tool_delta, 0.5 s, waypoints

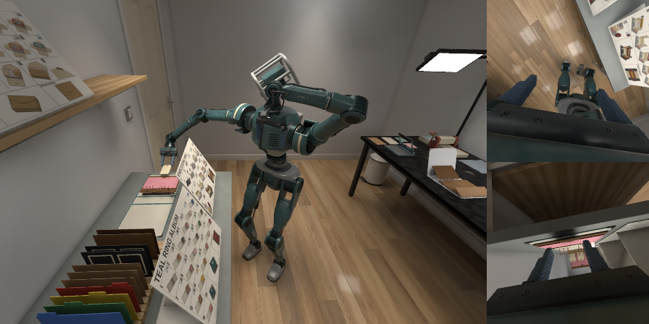R -504 763 1283, 4 56 -83, 100 3 6, 55. L 120 379 854, 0 100 0, -75 0 66, 110. Base. Camera 1649, 1 50 87, 100 -2 0

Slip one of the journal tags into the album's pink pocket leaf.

R515500513500497498495 L500500500500500500500 B500500500
